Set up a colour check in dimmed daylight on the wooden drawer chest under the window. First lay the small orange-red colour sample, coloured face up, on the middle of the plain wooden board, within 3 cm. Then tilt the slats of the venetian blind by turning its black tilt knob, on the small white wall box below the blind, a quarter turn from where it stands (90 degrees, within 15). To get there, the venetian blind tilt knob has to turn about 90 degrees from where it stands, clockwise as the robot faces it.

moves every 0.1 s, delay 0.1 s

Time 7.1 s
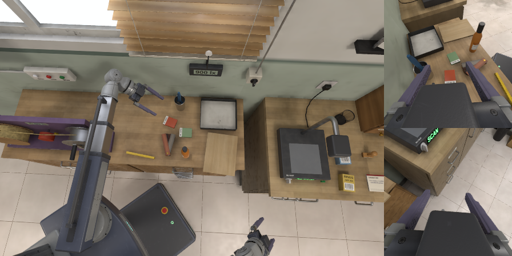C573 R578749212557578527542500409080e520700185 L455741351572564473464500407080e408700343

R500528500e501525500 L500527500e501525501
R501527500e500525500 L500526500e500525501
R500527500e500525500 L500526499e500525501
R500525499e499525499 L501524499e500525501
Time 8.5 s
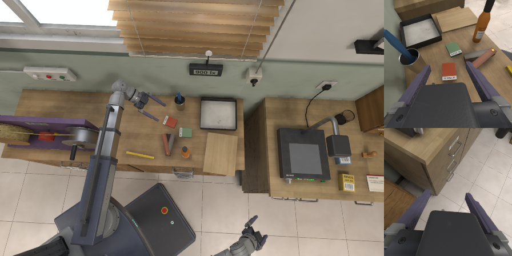C573 R578768212558577527542500409080e519720185 L455760351573563473464500407080e408720343

R500514499e500515500 L500514499e500515501
R500524499e500522500 L500523500e501522501
R500529500e502525501 L500529500e502525501
R501530500e503525502 L501530500e503525500
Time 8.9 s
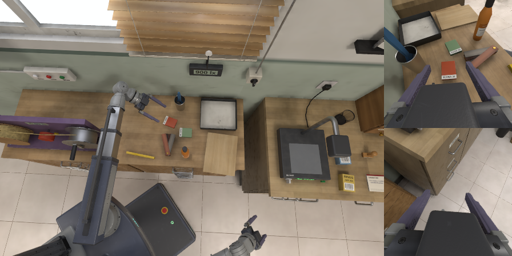C573 R578774212558577527542500409080e519727185 L455766351572563473465500407080e408727343

R500529500e502525501 L501528500e502525500
R500526499e500525500 L500525500e500525501
R500521500e497524499 L500520500e498524502
Re497515499 Le498515501
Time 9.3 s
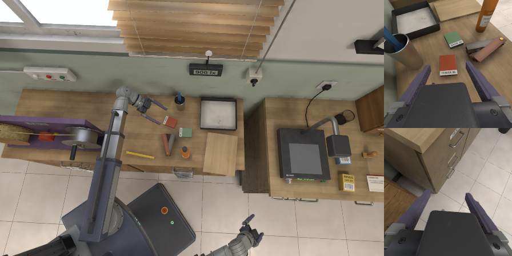C573 R578785212557577527542500409080e519737185 L455776351572564473464500407080e408737343

R500503500
L500498499
hold
hold
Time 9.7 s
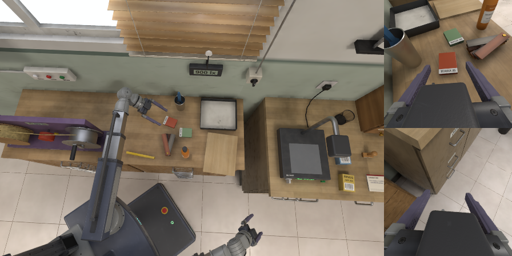C573 R578786212558577527542500409080e519738185 L455778351573563472464500407080e408738343

hold
L512506496501500504500
L522514493503500508500
L526522491505500513500
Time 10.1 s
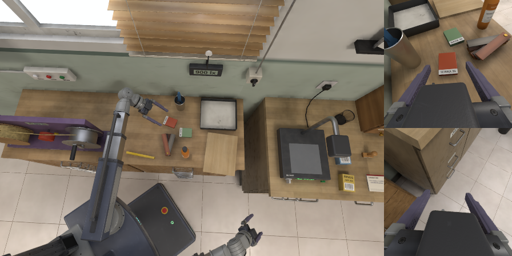C573 R578786212558577527542500409080e519738185 L459780349569567473464500407080e413738341

L519525494506500516500
L511522496506500514500
L505515498504500511500
L501508499502500506500
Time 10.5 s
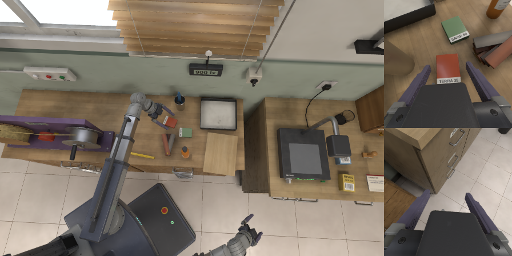C573 R578787212558577527542500409080e519738185 L464789348556580479464500407080e424738336

hold
L500500500
L500499500500500500462
hold
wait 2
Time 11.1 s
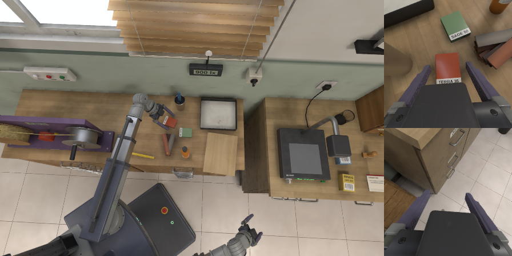C573 R578787212558577527542500409080e519738185 L464790348554581479464500407080e425738336

hold
hold
hold
hold
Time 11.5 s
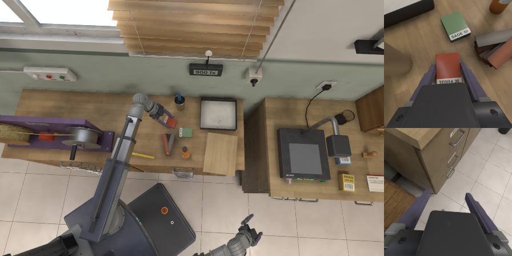C573 R578787212558577527542500409080e519738185 L464790348554581479464500407053e425738336

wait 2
R500498500 L500498500
R500493500e500494500 L500493500e500494499
R500486500e500487500 L500486500e500487499
R500479499e500480500 L500478499e499480499
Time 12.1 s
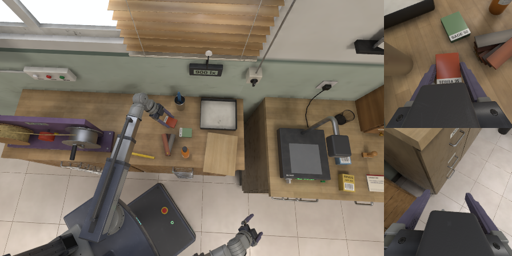C573 R578784212558577527542500409080e519736185 L464787348554581479464500407053e425736336

R500473499e498476499 L500472499e498476500
R500467499e496475498 L500467499e496475500
R500468500e496475499 L500468500e497475501
R500469500e498475499 L500469500501500501500e498475501
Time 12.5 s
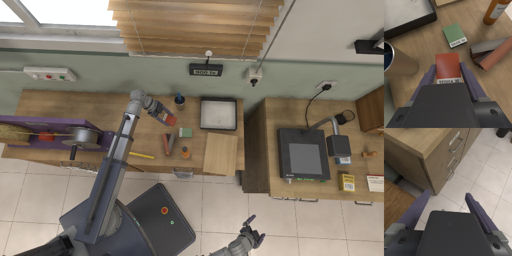C573 R578774212559575528542500409080e518727184 L464777348555580479464500407053e424727337

R501471500e500475500 L501470500e499475500
R500471500e499475500 L500470500e499475500
R500471500e499475500 L500470500e499475500
R500471500e499475500 L500470500e499475500
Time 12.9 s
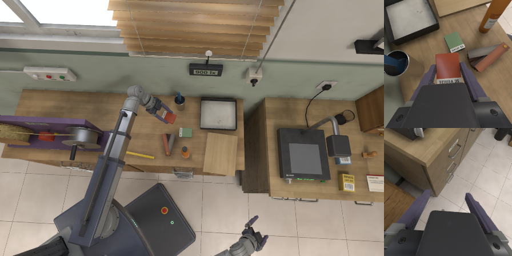C573 R578764212559575528542500409080e518717184 L464767348556580479464500407053e424717336

R500470499e499475499 L500470499e500475500
R500471499e499475500 L500471499e500475500
R500472500e500475500 L500471499e500475500
R501475500e502475501 L501474500e502475500
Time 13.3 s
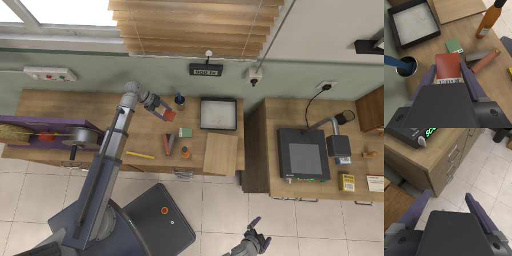C573 R578754212559576528542500409080e518707184 L464757348556580479464500407053e424707336

R500481500e503479502 L501480500e503479499
R500489499e502487501 L500488500e502487500
hold
hold
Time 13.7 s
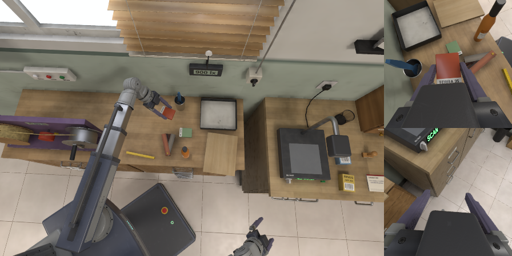C573 R578749212558577527542500409080e519701185 L464752348554581479464500407053e425701336

hold
hold
R500499500 L504494497499499496500
L511488494497496492500
L524485486497491490500
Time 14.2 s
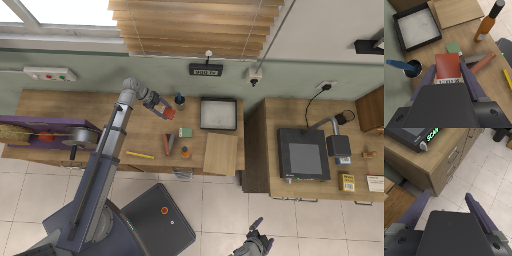C573 R578749212558577527542500409080e519701185 L466750347558579479466500406053e424701335

L536486479497486491500
L545489473498483493500
L548492471499481495500
L548495471500481497500
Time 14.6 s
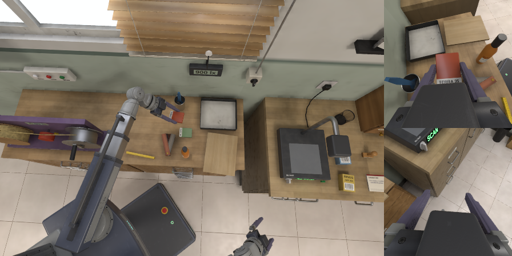C573 R578749212558577527542500409080e519701185 L482746338568572490486500401053e431701320

L547496471500481498500
L547497471500481498500
L547498471500481499500
L547499471500481499500
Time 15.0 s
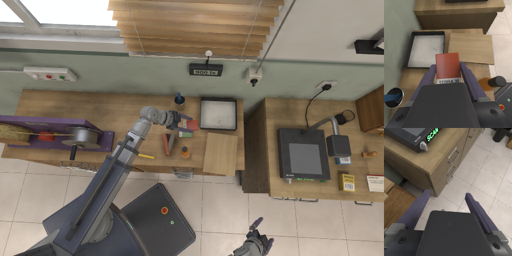C573 R578749212558577527542500409080e519701185 L500746327570571508512500401053e444701300

L546499471500481500500
L545500471500480500500
L546501471500480501500
L545502471499481501500
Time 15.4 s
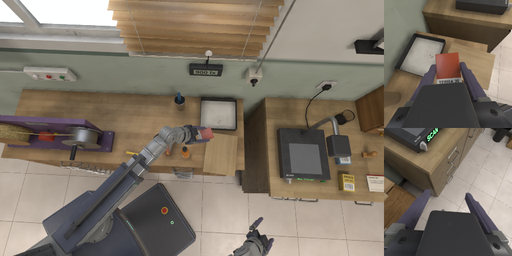C573 R578749212558577527542500409080e519701185 L518746315564572526537501407053e460701281

L544504472498481502500
L540507473497482504500
L535510476496484506500
L523512483494489507500
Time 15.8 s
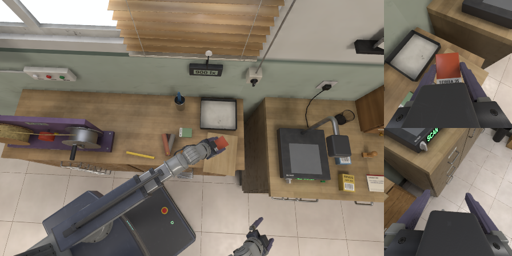C573 R578749212558577527542500409080e519701185 L534749305553576538558501419053e479701268

L511512491494494507500
L502508497
L500503499498500502500
hold
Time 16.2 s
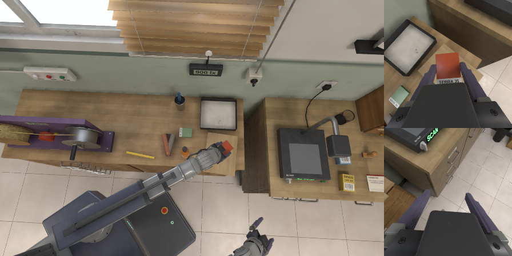C573 R578749212558577527542500409080e519701185 L537752302546581536562500422053e486701268

hold
L499499500
hold
hold
L499499501
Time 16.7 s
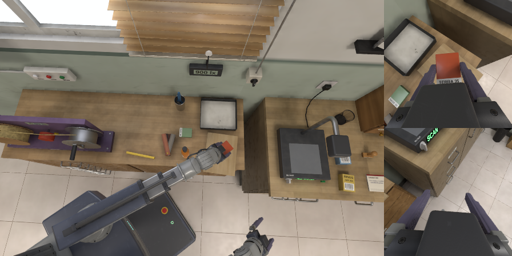C573 R578749212558577527542500409080e519701185 L537752302546581536562500421053e486701268

hold
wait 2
L500500500
R500503500e500504500 L500503500e501504499
R500509500e500510500 L500509500e500510499
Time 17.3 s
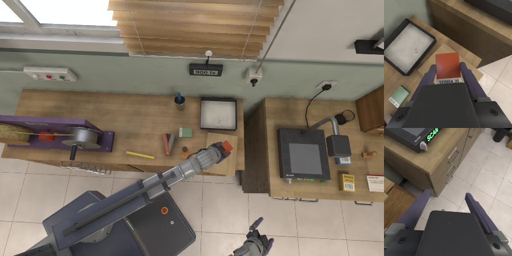C573 R578749212558577527542500409080e519701185 L536752302545582536562500422053e486701268

R500517500e500518500 L500517500e500518499
R500524500e501522501 L500524500e501522500
R500529500e503525501 L500529500e503525502
R500531500e503525502 L499531500e503525502
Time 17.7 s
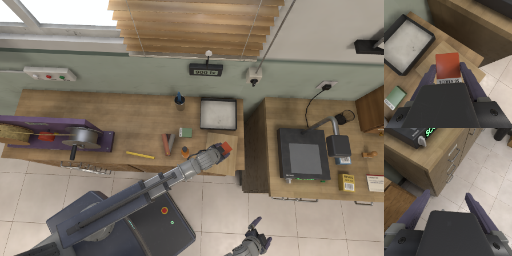C573 R578758212557577527542500409080e519709185 L537761302545582536562500421053e486709268

R500530500e502525501 L499530500e503525501
R500527500e500525500 L500528500e501525500
R499527500e500525500 L500528500e501525500
R499528500e500525500 L500528500e501525500
